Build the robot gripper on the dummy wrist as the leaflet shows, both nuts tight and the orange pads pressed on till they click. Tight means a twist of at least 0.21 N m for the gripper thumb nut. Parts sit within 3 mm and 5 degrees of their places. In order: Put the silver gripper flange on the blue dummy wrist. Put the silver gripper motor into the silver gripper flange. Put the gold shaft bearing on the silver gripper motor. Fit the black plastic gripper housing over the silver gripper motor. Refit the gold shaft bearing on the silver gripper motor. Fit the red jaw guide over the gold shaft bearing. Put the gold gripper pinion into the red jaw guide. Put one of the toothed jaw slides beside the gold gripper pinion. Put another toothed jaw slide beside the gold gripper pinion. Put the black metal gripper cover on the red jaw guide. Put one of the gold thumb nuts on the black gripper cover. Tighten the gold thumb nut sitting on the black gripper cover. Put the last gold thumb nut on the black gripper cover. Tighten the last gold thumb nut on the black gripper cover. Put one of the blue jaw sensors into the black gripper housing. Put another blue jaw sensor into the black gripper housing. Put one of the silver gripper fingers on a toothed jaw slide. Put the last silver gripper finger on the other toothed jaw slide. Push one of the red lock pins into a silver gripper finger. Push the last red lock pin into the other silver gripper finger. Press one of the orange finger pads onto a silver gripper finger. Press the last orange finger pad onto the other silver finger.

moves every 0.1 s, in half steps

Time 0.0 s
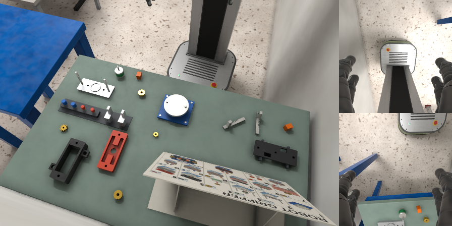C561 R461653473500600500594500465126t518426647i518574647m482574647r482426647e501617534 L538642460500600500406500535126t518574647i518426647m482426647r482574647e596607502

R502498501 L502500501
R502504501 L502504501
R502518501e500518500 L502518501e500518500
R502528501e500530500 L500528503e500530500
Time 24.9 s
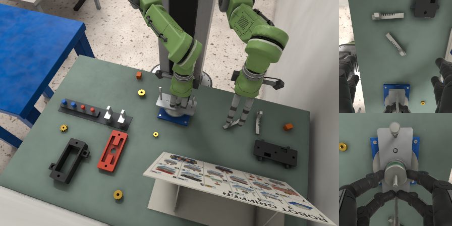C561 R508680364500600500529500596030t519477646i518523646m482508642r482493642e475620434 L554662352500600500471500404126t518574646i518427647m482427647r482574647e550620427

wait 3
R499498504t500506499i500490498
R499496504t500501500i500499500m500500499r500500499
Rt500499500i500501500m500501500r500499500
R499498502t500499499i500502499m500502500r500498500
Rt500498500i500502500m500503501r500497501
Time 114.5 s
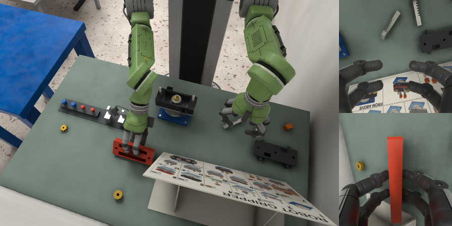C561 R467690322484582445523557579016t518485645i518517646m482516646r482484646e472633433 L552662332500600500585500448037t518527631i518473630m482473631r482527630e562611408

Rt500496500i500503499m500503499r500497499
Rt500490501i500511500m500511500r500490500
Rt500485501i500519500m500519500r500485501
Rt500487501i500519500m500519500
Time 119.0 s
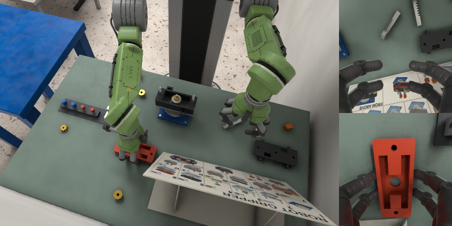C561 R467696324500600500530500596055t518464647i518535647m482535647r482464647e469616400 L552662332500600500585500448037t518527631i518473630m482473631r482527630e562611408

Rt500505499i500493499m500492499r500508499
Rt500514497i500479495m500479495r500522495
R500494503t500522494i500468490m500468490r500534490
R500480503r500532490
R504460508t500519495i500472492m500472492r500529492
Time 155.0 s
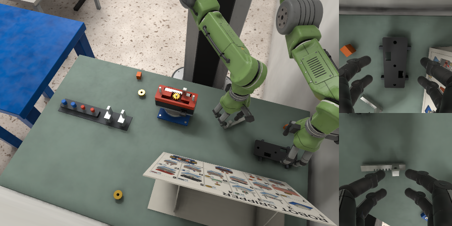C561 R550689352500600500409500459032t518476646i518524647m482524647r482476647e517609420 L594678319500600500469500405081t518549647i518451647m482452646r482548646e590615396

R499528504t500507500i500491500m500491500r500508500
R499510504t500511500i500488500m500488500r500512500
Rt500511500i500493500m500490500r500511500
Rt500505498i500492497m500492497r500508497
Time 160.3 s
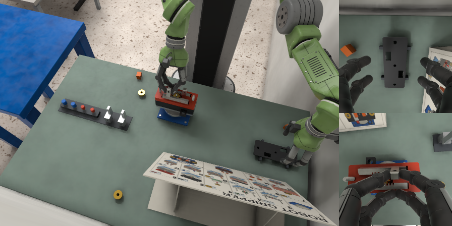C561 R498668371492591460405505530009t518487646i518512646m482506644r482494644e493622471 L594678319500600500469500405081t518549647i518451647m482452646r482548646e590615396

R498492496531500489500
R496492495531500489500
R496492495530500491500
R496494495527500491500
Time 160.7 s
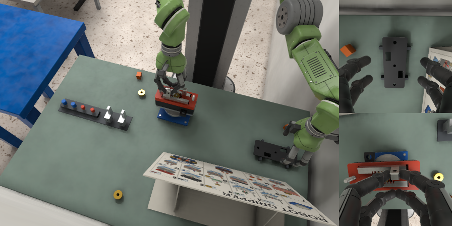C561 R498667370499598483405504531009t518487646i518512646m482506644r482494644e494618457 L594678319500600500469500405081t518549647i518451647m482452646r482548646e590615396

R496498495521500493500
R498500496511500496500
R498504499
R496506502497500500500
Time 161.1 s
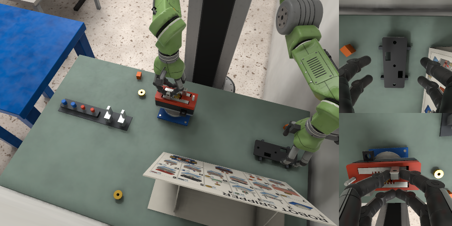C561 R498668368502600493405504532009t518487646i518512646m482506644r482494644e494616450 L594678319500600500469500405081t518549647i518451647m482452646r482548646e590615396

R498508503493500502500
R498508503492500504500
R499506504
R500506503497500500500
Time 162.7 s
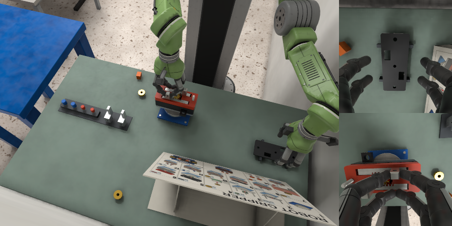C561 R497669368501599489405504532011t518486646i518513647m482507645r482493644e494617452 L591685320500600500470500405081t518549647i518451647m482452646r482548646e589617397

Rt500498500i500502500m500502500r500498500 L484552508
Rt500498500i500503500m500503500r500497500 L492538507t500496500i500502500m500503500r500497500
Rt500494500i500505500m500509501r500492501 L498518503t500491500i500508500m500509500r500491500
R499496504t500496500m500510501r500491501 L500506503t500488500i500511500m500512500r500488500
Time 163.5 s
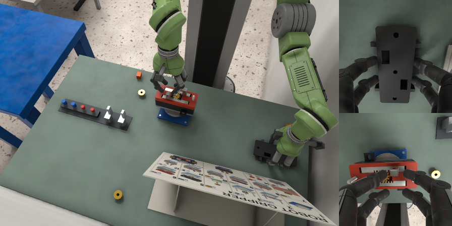C561 R496663368501599490405504532027t518478646i518521647m482520646r482480646e494615451 L589694321500600500470500405055t518535647i518464647m482464646r482535647e588620397

R440466479506510499500i500508500 Lt500478493i500532490m500533490r500468490
R413474468507514501500t500496500m500505500 Lt500479494i500530491m500531491r500469491
R395488462507518501500 Lt500482495i500526492m500527492r500473492
R390498462507518501500 Lt500484496i500524493m500525493r500476493
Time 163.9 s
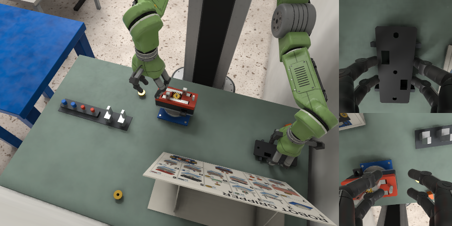C561 R479658361501600495409503542042t518471647i518529647m482528647r482472647e489610440 L589694320500600500470500405052t518533646i518466646m482466646r482534646e588620397

R399510467506516502500 Lt500486497i500522495m500523495r500478495
R413518472503514502500 Lt500487497i500520495m500521495r500479495
R436518481502512501500 Lr500480495
R461514488502508501500 Lt500487497i500519495m500520495
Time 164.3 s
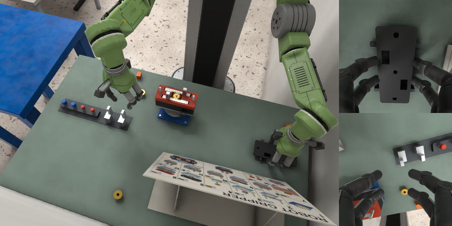C561 R460661354500600499414501551042t518471646i518529647m482529647r482472647e482607429 L589694320500600500470500405052t518534646i518465646m482466646r482534646e588620397

R481508495
hold
hold
hold
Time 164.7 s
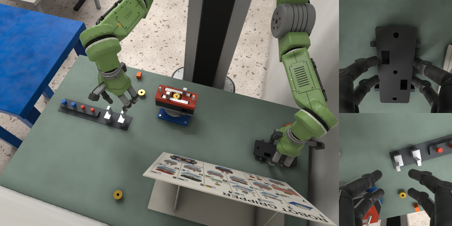C561 R458663353500600500415500553042t518471646i518529647m482529647r482472647e481607427 L589694321500600500470500405052t518534646i518465646m482466646r482534646e588620397

hold
hold
L496478502
L485460506
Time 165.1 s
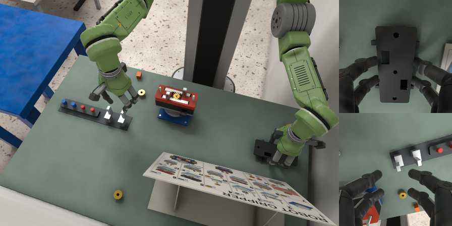C561 R458663353500600499415500553042t518471646i518529647m482529647r482472647e481607428 L588691320500600500470500405052t518534646i518465646m482466646r482534646e588620397

L454458517
L419462529
L396462536
L386464538
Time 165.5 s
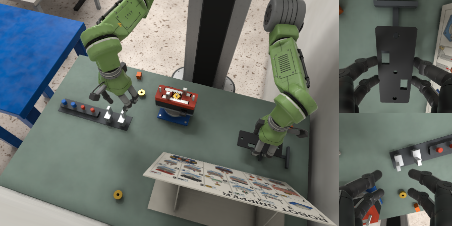C561 R458663354500600499415500553042t518471646i518529647m482529647r482472647e481607428 L570683326500600500470500405052t518534646i518465646m482466646r482534646e583620402

L384464539
L384462539
L385462537
L385464537
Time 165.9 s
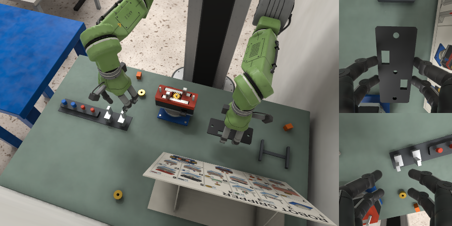C561 R458663353500600499415500553042t518471646i518529647m482529647r482472647e481607428 L544675334501600500470500405052t518534646i518465646m482466646r482534646e575619406

L385462537
L384462539
L384462539
L388462537
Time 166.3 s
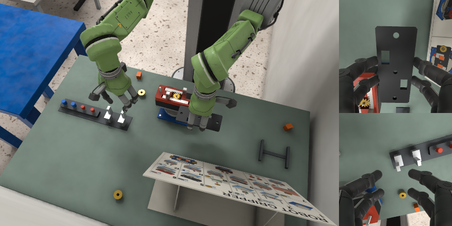C561 R458663353500600499415500553042t518471646i518529647m482529647r482472647e481607428 L518667342501600500470500405052t518534646i518465646m482466646r482534646e564615405

L395464534
L406468533
L430476524
L458482515
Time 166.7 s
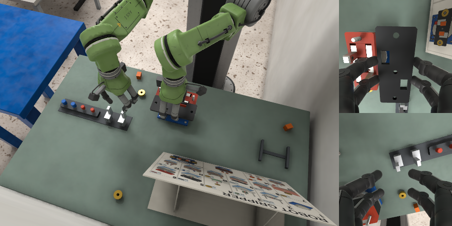C561 R457663354500600499415500553042t518471646i518529647m482529647r482472647e481607428 L500662347501600500470500405052t518534646i518465646m482466646r482534646e553610403

L483490509
hold
hold
L503498500
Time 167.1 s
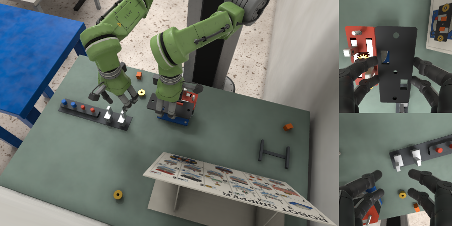C561 R458663354500600499415500553042t518471646i518529647m482529647r482472647e481607428 L498661348500600500470500405052t518534646i518465646m482466646r482534646e552609403

hold
L504498505
L509498525
L516498545500500503500
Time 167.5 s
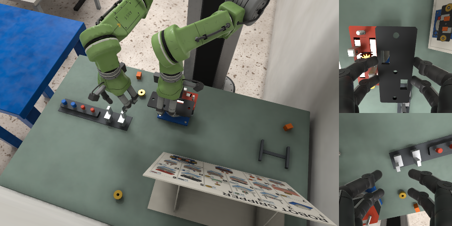C561 R457663353500600499415500553042t518471646i518529647m482529647r482472647e481607428 L499661351500600500470500405052t518534646i518465646m482466646r482534646e553610404

L522500560
L524502567502500501500
L521506557502500501500
L514510541
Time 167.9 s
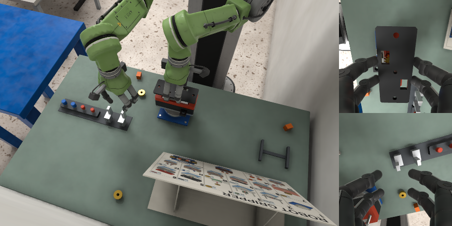C561 R458662354500600499415500553042t518471646i518529647m482529647r482472647e481607428 L503662365498600500470499405052t518534646i518465646m482466646r482534646e561616415

L507510521t500488497i500518496
hold
L502498501
hold
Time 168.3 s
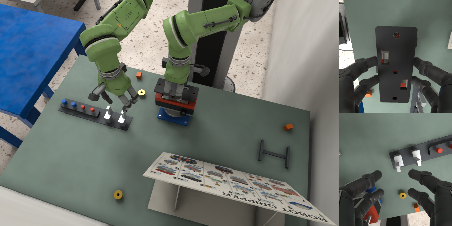C561 R457663353500600499415500553042t518471646i518529647m482529647r482472647e481607427 L503663365498600501470500405052t518534646i518465646m482466646r482534646e561616415

L502498504t500487498i500519496m500521495r500479495
L502504504
L503508502
L502510501
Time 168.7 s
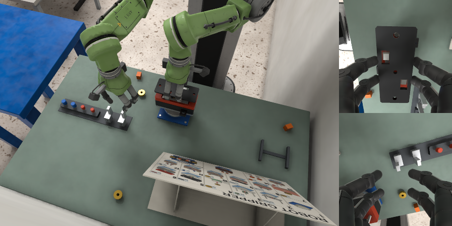C561 R458663354500600499415500553042t518471646i518529647m482529647r482472647e481607428 L504664366498600501470500405052t518534646i518465646m482466646r482534646e561617415

R502498501 L502510501
L502508501t500488497i500518496m500520495r500480495
L502508501r500481495
L502508501
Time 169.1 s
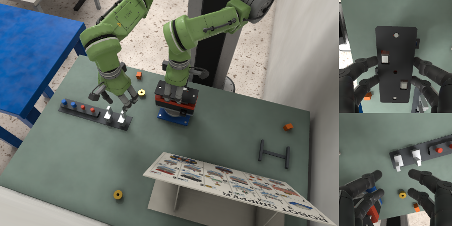C561 R458663354500600499415500553042t518471646i518529647m482529647r482472647e481607428 L503667365498600501470500405052t518534646i518465646m482466646r482534646e562618416

L502510501
L502510501
L503508502m500521495r500479495
L503508502
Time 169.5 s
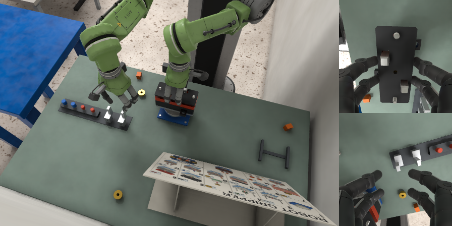C561 R458663354500600499415500553042t518471646i518529647m482529647r482472647e481607428 L504669365498600501470500405052t518534646i518465646m482466646r482534646e562619416

L502510501
L502510501
L502508501
L502508501
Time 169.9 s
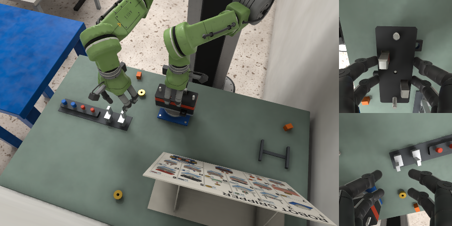C561 R458663354500600499415500553042t518471646i518529647m482529647r482472647e481607428 L503672365498600501470500405052t518534646i518465646m482466646r482534646e562620416

hold
L503502502
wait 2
Lt500492498i500512498m500514497r500486497
L503500502t500498500i500503500m500503500r500497500
Lt500501500i500499500m500499500r500501500
L502498501t500501500i500499500m500499500r500501500
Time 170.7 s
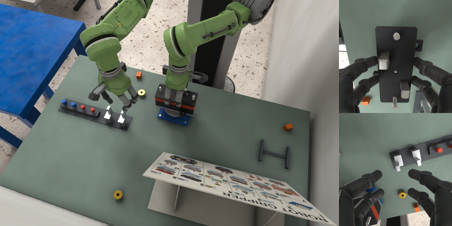C561 R458663354500600499415500553042t518471646i518529647m482529647r482472647e481607427 L503672365498600501470500405055t518535646i518464646m482464647r482535646e562620416

L504482501500498500500t500502500i500498500m500498500r500502500
L514464498500492500500t500502500i500498500m500498500r500502500
L544460489500474500500t500507500i500493500m500493500r500507500
L577464479500454500500t500508500i500492500m500492500r500508500
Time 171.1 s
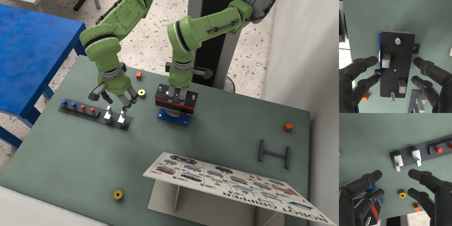C561 R457663354500600499415500553042t518471646i518529647m482529647r482472647e481607428 L508666364498600500479500402061t518538646i518461646m482462647r482538646e564619416

L599468473500440500500r500507500
L610472469501432498500
L613482466501430498500
L614490465501430496500t500497500i500503500m500503500r500497500
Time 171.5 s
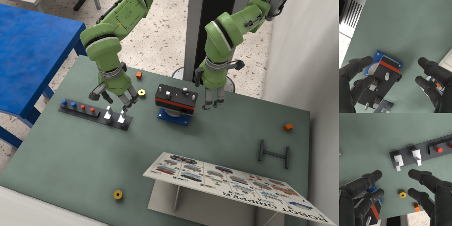C561 R458662354500600499415500553042t518471646i518529647m482529647r482472647e481607428 L531660358497600499528500404073t518544646i518455646m482455646r482544646e574620419

L614500467501428496500t500491500i500509500m500509500r500491500
L613510466501428496500t500488500i500512500m500512500r500488500e529506502
L611522468502430497500t500488500i500512500m500512500r500488500e527506501
L609534468501432498500t500497500i500504500m500504500r500496500
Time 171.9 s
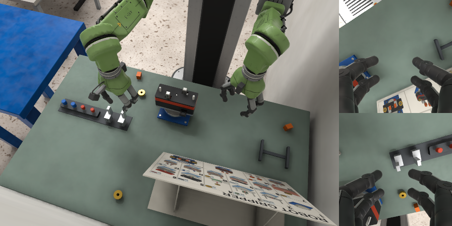C561 R458663354500600499415500553042t518471646i518529647m482529647r482472647e481607427 L555662350499600500573501432051t518533646i518466646m482466647r482534647e581621420

L598542472500440497500t500490498i500516497m500516497r500484497
L581540477500448497500t500498500i500504500m500503500r500497500
L558532484500462497500t500493499i500509498m500510498r500490498
L540522491500476497500t500502501i500496501m500496501r500504501
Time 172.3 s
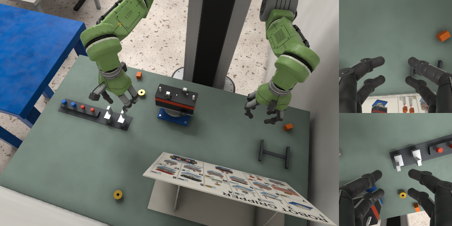C561 R458663353500600499415500553042t518471646i518529647m482529647r482472647e481607428 L573671345499600500594501465037t518527646i518474646m482474646r482526646e585625419

L521510496498488499500
hold
Li500498501
hold
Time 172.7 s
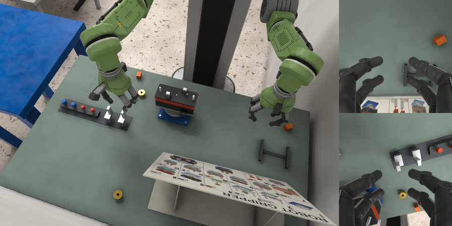C561 R458663354500600499415500553042t518471646i518529647m482529647r482472647e481607428 L576672344500600500596500470041t518529646i518471646m482471646r482529646e585626419

hold
B506495506
B515485516
B525476527
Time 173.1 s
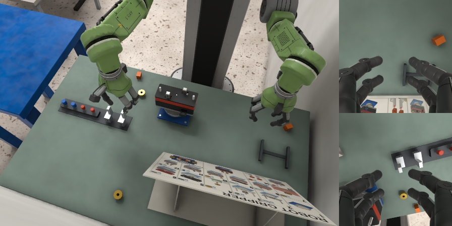C561 R458662350499600499414500551042t518471646i518529647m482529647r482472647e478607424 L576672344499600500596501472042t518529646i518471647m482471646r482529646e583626418

B534469536
B540463542
B543460545
B543461545
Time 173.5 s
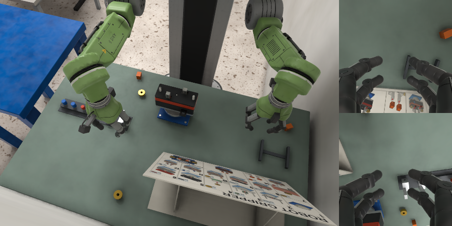C561 R453663328500600499408500540042t518471646i518529647m482529647r482472647e465607404 L571672336500600500599500484042t518529646i518471647m482471646r482529646e570626411

B539464542
B532470536
B524478526
B514487515
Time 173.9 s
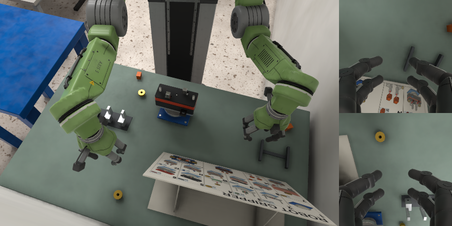C561 R452663307500600500404500529042t518471646i518529647m482529647r482472647e456607386 L568672328500600500600500495042t518529646i518471647m482471646r482529646e560626404

hold
hold
hold
hold
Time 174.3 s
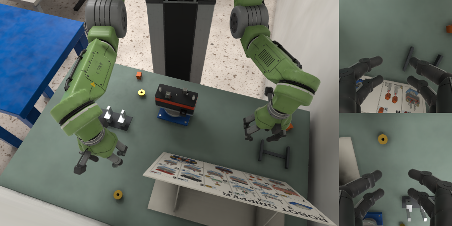C561 R453662307500600499404500528042t518471646i518529647m482529647r482472647e456607384 L569672329500600500600500496042t518529646i518471647m482471646r482529646e559626404

hold
hold
hold
hold
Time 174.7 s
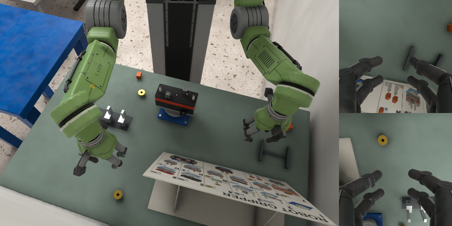C561 R452663306500600499404500529042t518471646i518529647m482529647r482472647e456607384 L569672328500600500600500496042t518529646i518471647m482471646r482529646e559626403

hold
hold
R503512492
R506530477
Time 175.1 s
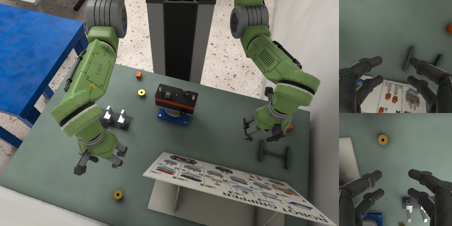C561 R453663306500600499404500529042t518471646i518529647m482529647r482472647e456607383 L569672329500600500600500496042t518529646i518471647m482471646r482529646e559626403

R511550463
R514562453500500500500
R515566451
R514562453
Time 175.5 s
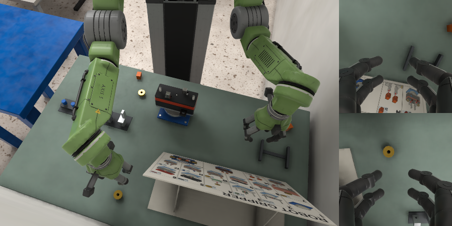C561 R456677296500600501404499529042t518471646i518529647m482529647r482472647e457607373 L569672328500600500600500496042t518529646i518471647m482471646r482529646e559626403

R511546466
R506528479
R503514492
hold
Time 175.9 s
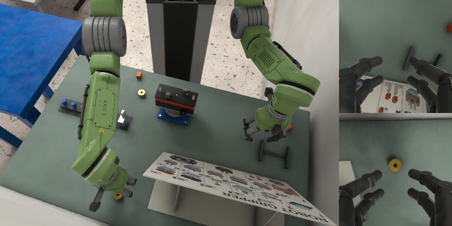C561 R458684290500600501404500529042t518471646i518529647m482529647r482472647e458606366 L569672328500600500600500496042t518529646i518471647m482471646r482529646e559626404

R500498500
hold
R499498502
R499504504
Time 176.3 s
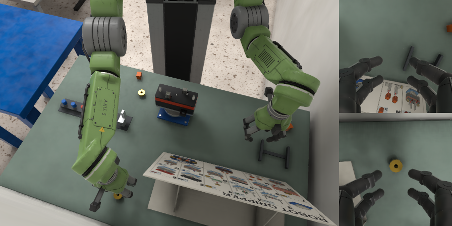C561 R458684290500600500404500528042t518471646i518529647m482529647r482472647e458606366 L569672328500600500600500496042t518529646i518471647m482471646r482529646e559626403

R498522503
R498542503
R499548502
R500542503t500502500i500497500m500497500r500503500
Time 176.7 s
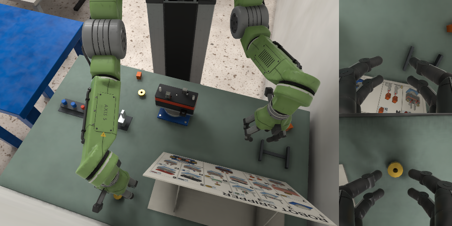C561 R457692290500600500404500529042t518471646i518529647m482529647r482472647e457606364 L569672328500600500600500496042t518529646i518471647m482471646r482529646e559626404

R500526503t500508500i500491500m500492500r500509500
Rt500512500i500488500m500488500r500513500
Rt500511500i500489500m500489500r500507500
R499498504t500504499i500493498m500493498r500507498
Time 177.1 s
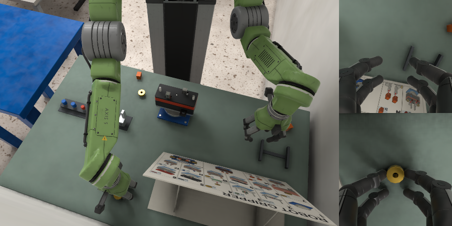C561 R457696290500600500404500529025t518480647i518521647m482519647r482482647e457607363 L569672328500600500600500496042t518529646i518471647m482471646r482529646e559626404

Rt500508496i500485494m500488495r500512494
Rt500514494i500477490m500482492r500520491
Rt500515494m500484493
Rt500517494i500477491m500488495r500512495
